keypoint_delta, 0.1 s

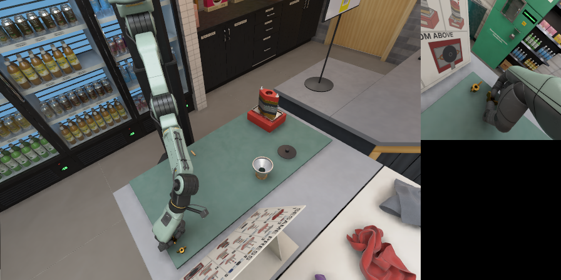R -224 835 275, -3 100 -3, -72 -4 -69, 3, tips 22 38 128, 25 69 130, 8 52 83, -13 49 74. Base. Camera 1685, -7 72 69, 100 10 0

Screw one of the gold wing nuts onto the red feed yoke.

R500498500497500497503500503t501505498i501495498m500500496r500501497 B500500500
